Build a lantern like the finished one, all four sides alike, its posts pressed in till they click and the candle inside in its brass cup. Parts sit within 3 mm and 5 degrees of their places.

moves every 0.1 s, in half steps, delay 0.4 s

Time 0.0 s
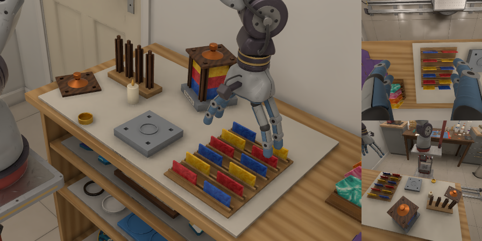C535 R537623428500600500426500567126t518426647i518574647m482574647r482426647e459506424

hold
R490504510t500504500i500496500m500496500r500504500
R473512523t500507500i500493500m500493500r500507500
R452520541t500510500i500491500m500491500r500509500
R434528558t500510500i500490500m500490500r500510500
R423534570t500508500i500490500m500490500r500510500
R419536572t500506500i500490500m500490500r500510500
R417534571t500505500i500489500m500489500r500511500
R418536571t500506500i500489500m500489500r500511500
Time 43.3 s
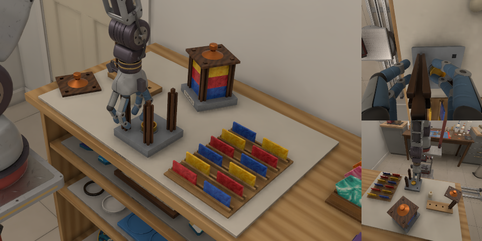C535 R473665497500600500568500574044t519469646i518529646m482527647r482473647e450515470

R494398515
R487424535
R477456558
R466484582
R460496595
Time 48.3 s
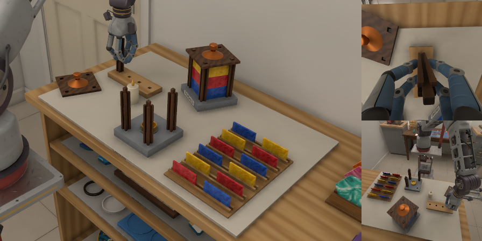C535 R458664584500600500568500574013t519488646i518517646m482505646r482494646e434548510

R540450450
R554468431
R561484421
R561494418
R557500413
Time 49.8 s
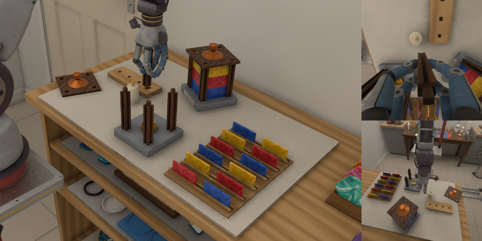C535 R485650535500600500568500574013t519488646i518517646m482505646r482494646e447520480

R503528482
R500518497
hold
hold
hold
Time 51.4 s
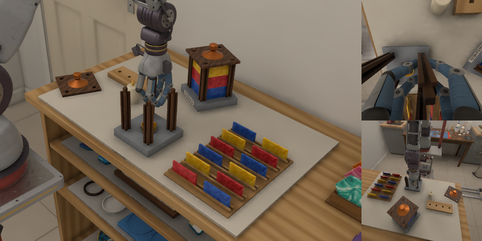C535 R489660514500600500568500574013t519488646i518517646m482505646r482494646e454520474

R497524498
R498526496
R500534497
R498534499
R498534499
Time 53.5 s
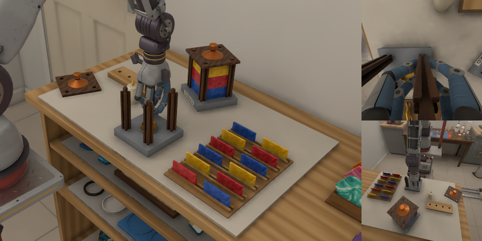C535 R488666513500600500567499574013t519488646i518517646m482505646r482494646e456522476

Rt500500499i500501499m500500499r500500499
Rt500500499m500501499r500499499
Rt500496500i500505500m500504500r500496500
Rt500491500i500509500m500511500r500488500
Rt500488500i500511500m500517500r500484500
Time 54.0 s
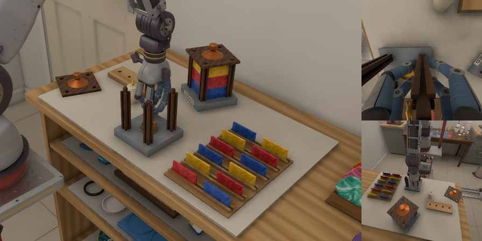C535 R488665513500600500567500574017t519485646i518519646m482507647r482492647e455522476

Rt500489500i500511500m500517500r500484500
Rt500495500
R500496500t500502500i500498500m500498500r500502500
R500478500i500492500m500495500r500505500
R501454498t500504500i500489500
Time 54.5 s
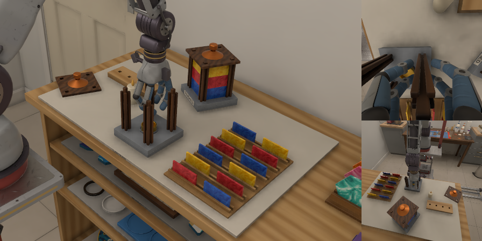C535 R488665513500600500568500574038t519475646i518529646m482520646r482480646e455522476

R506426495t500504500i500495500
R514406488t500504500i500496500m500499500r500501500
R529406471t499500500i500499500m500498500r500501500
R547422453t500503499i500493499m500492498r500508498
R564450438t500500501i500500501m500499500r500501500
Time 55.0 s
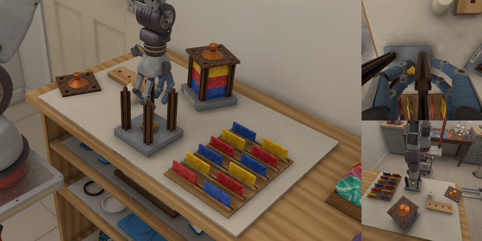C535 R488658513500600500568500574033t519475646i518524646m482521647r482479646e453519474

R571478428t500500501i500499500m500499500r500501500
R576504424t500505499i500493498m500494498r500506498
R577520423t500501500i500500501m500503501r500498501
R575534426i500501501m500504501r500496501
R571542428i500503501
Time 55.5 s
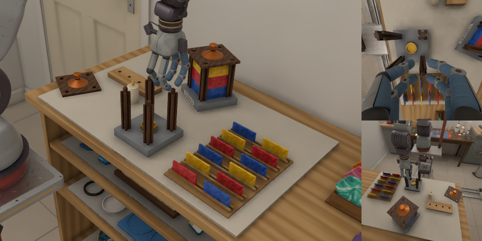C535 R502639499500600500568500574027t518478647i518521646m482518646r482482646e451509457

R565556433
R557570443
R541578458
R527578473
R514562485
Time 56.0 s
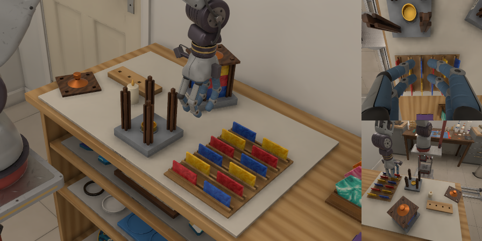C535 R519646482500600500568500574024t518479647i518520647m482520647r482480646e462513452

R505542494
R500520500
hold
hold
hold
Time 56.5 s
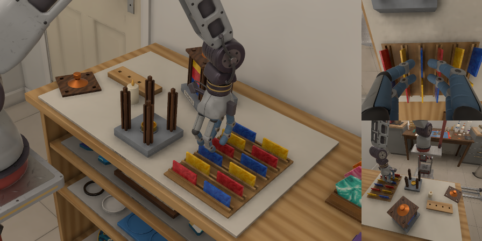C535 R528665473500600500567500574025t518479647i518520646m482520647r482480646e477525451

R500516500t500502500i500499500m500498500r500501500
R499530502t500505500i500495500m500495500r500505500
R500534503t500505500
R502524501t500505500i500495500m500495500r500505500
R500516500t500505500i500495500m500495500r500505500
Rt500505500i500495500m500495500r500505500
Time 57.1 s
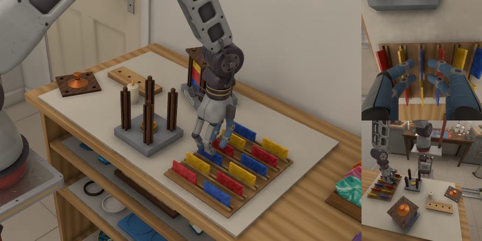C535 R528668473500600500568500574024t518480647i518520646m482520647r482480646e479527452

Rt500505500i500495500m500495500r500505500
Rt500505500i500495500m500495500r500505500
Rt500505500i500495500m500495500r500505500
Rt500500499i500499500m500499500r500505500
Rt500504498i500494497m500494497r500506497
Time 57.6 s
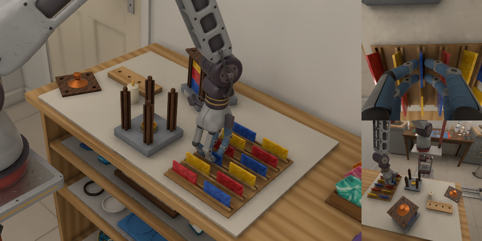C535 R528673473500600500568500574008t518488647i518513647m482512647r482487647e482531453

R500500500t500509496i500487494m500487494r500511494
Rt500512495i500483492m500482491r500515492
hold
R500496500t500511495
R500482500i500484492m500484492
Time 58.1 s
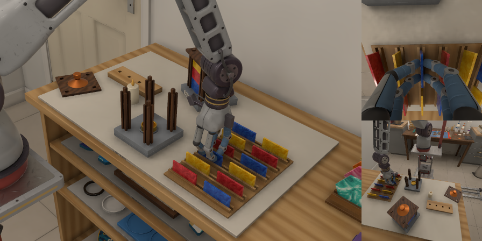C535 R528673473500600500568500574002t518491647i518509647m482509647r482492647e482531453

R497462500
R482440507
R464426515
R444422521
R431426526
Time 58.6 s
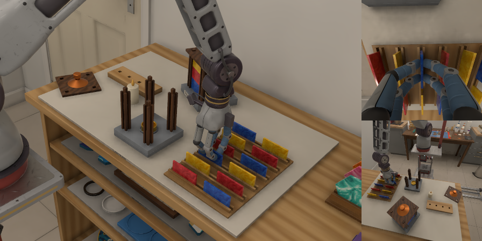C535 R528671473500600500568500574000t518493646i518508646m482508646r482492646e480528452

R421432529
R417436531
R416438532
R413442533
R413446533
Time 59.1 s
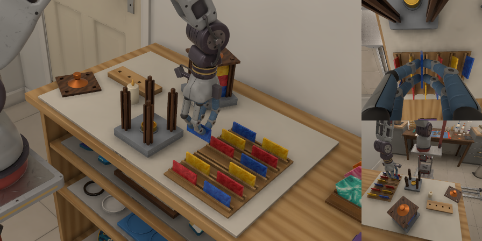C535 R517653478501600500568500574000t518493646i518508646m482508646r482492646e466515451

R413450533
R416458532
R426472530
R451496519
R477516508
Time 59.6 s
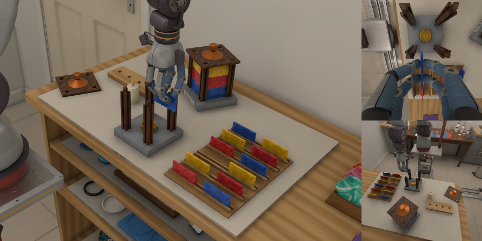C535 R494637486501600500568500574000t518493646i518508646m482508646r482492646e444503449

R493516502
hold
hold
hold
R502510501500498500500
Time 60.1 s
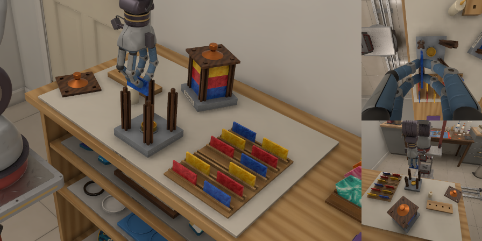C535 R478633492500600500568500574000t518493646i518508646m482508646r482492646e434499448

R502520501
R502526501500498500500
R500528500
R500544500
R498562499
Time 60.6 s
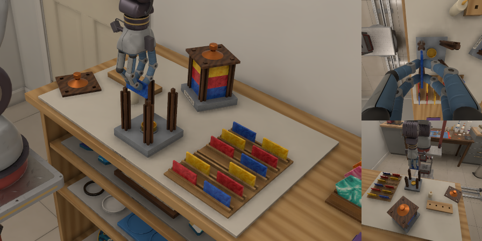C535 R478635493500600500567500574000t518493646i518508646m482508646r482492646e435500449

R500578500
R500586500
R500588500
R500580500
R500562500
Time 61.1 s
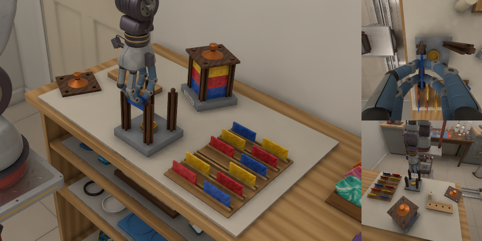C535 R478647493500600500567500575000t518493646i518508646m482508646r482492646e441504455

R500542500
R500520500
hold
hold
hold
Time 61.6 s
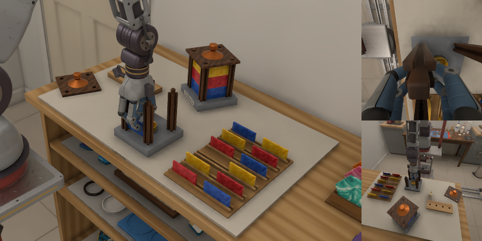C535 R478667493500600500567500575000t518493646i518508646m482508646r482492646e454516468

R500498500t500506498i500492497m500492497r500508497
Rt500499500i500499500m500499500r500501500
R500498500i500501500m500501500r500499500
hold
Rt500500499i500501499m500501499r500500499
Rt500499499r500499499
Rt500495500i500505500m500505500r500495500
Rt500491500i500508500m500508500r500491500
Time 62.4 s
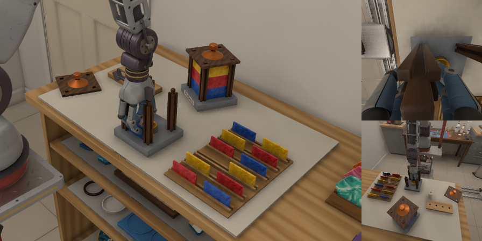C535 R478668493500600500566500575003t518491647i518510647m482509647r482490647e455517469

Rt500491500i500509500m500509500r500491500
Rt500494500m500507500r500494500
hold
R500496500
R500478500
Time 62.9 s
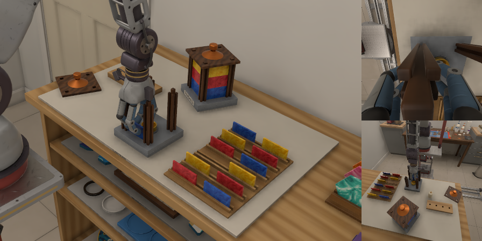C535 R478668493500600500566500575016t518484646i518516646m482515646r482484646e455517469

R500452500
R500422500
R500400500
R503390500
R513392502
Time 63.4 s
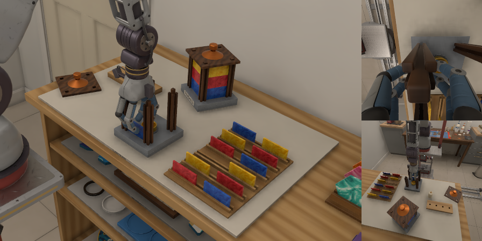C535 R478665493500600500566500575025t518480646i518520646m482520646r482480646e454516468

R542414507
R576442509
R599482511
R606512512
R608532513
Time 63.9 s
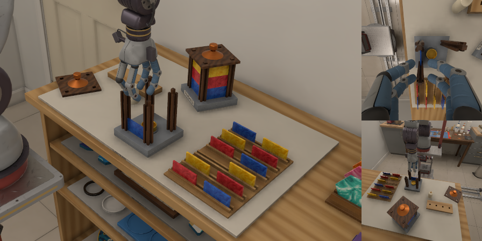C535 R480638493500600500566499575025t518480646i518520646m482520646r482480646e439502453

R606540512500502500500
R603546512
R602550511
R599552511
R599554511
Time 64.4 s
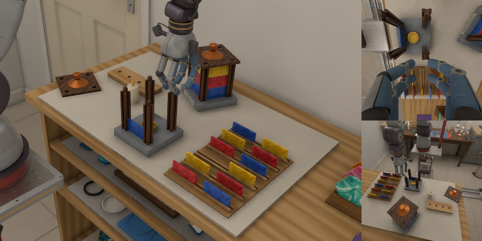C535 R506638496499600500567500575025t518480646i518520646m482520646r482480646e451508454

R599556511
R596558512
R586558512
R571556508
R549546504
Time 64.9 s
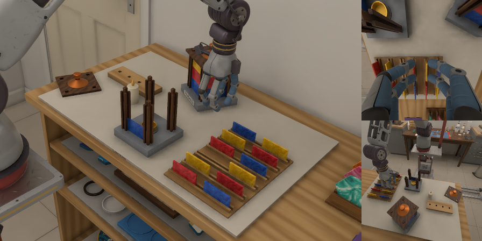C535 R534651499499600500567501574025t518480646i518520646m482520646r482480646e472525461

R528534503
R510516503
hold
hold
R500500500
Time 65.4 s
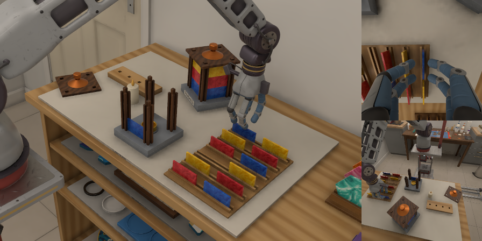C535 R552665501499600500567501574025t518480646i518520646m482520646r482480646e487544465

hold
R500508500t500503500i500497500m500497500r500503500
R500522500500502500500t500505500i500496500m500496500r500504500
R500530500m500496500r500504500
R500530500t500505500i500496500m500496500r500504500
R500522500t500504500i500496500m500496500r500504500
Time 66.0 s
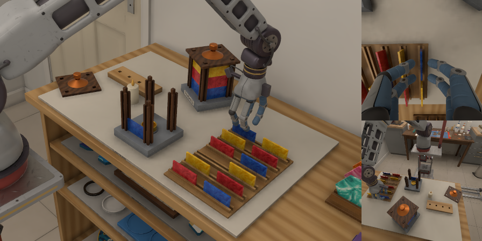C535 R553667501500600500567500574025t518480646i518520646m482520646r482480646e488546465

Rt500505500i500496500m500496500r500504500
Rt500505500i500496500m500496500r500504500
Rt500505500i500496500m500496500r500505500
Rt500505500i500496500m500496500r500505500
Rt500505500i500496500m500496500r500505500
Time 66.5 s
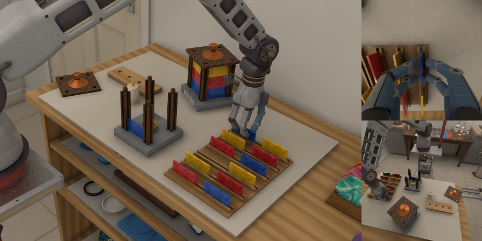C535 R553673501500600500568500574012t518487646i518515646m482515646r482485646e490550466

Rt500499500i500501500m500500501r500505500
Rt500503499i500497499m500497499r500502499
Rt500507497i500490496m500490496r500508496
Rt500512495i500484493m500484492r500513493
Rt500512494i500483492m500483491r500515492
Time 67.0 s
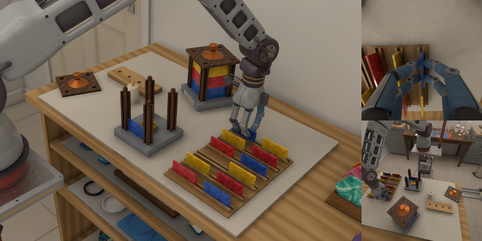C535 R553673501500600500568500574002t518493647i518511647m482511647r482491647e490550466

R498490499m500484492
R497472500
R480452503r500514493
R450442507
R423434510
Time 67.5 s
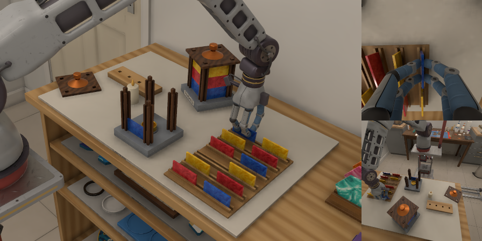C535 R553673501500600500568500574000t518494647i518510646m482509646r482493646e490550466

R412434512
R409434512
R409434512
R408436514
R408438514
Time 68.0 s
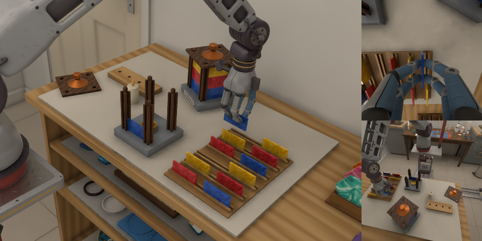C535 R541659502500600500568500573000t518494647i518510646m482509646r482493646e478533465

R406438512
R406438512
R408446514
R410458513
R428478509
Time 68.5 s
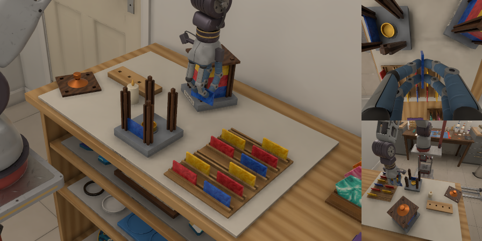C535 R519644506500600500568500574000t518494647i518510646m482509646r482493646e462518463

R458502506
R483516502
R494510501
hold
hold
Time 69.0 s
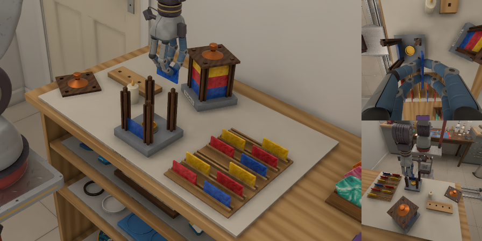C535 R494631509500600500568500574000t518494647i518510646m482509646r482493646e444507459

hold
R501508498500498500500
R503514500500496500500
R502520501
R500524500
R498530499
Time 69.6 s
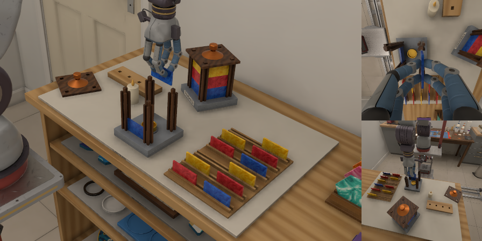C535 R493633509500600500568500573000t518494647i518510646m482509646r482493646e445507459

R500536500
R500552500
R500570500
R500578500
R500580500
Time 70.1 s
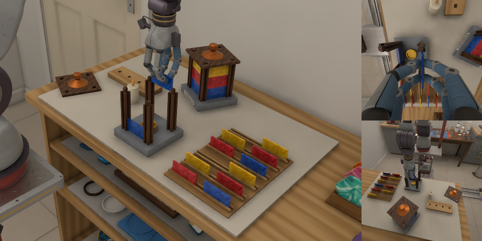C535 R493639509500600500567500575000t518494647i518510646m482509646r482493646e447509462

R500576500
R500568500
R500550500
R500532500
R498516499
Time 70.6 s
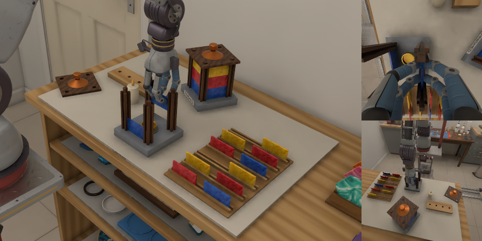C535 R493657509499600500566500575000t518494647i518509646m482509646r482493646e455517470

hold
hold
hold
R500500500t500506497i500492497m500493497r500507497
R500498500t500499500i500499500m500499500r500501500
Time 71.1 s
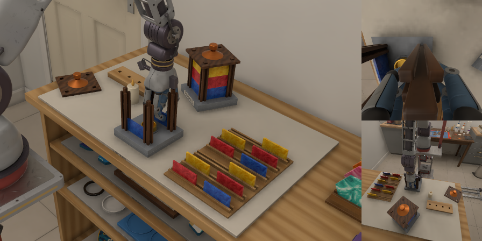C535 R493669509500600500566500575000t518494647i518509646m482509646r482493646e460524475

Ri500501500m500501500r500499500
hold
Rt500500499i500501499m500501499r500500499
Rt500499500i500501500r500499500
Rt500495500i500505500m500505500r500495500
Rt500490500i500508500m500509500r500491500
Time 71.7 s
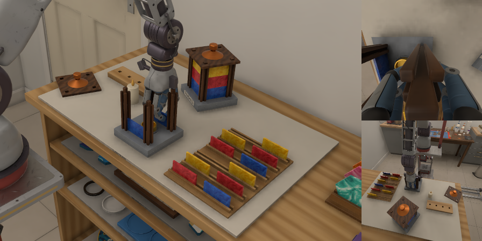C535 R493668509500600500567500575003t518492647i518510646m482510646r482491646e460524475

Rt500489500i500509500m500510501r500490500
Rt500493500m500506501
Ri500502501
R500496500
R500478500
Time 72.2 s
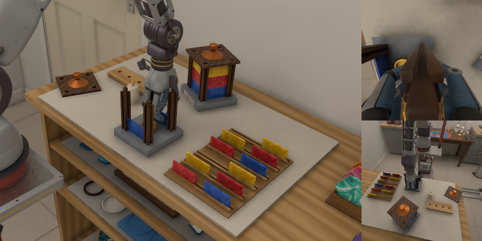C535 R493668509500600500566500575013t518486647i518515646m482515646r482487646e460524475

R500452500
R500422500
R503400500
R504390495
R509396484
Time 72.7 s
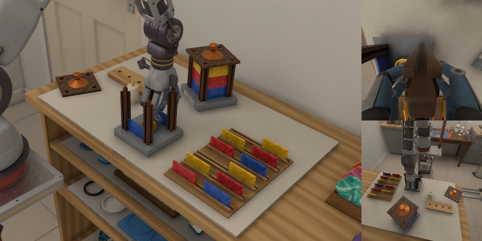C535 R493667509500600500566500575025t518480647i518521647m482521647r482480646e459523474

R525428453
R541464421
R550498403
R551518401
R550530403
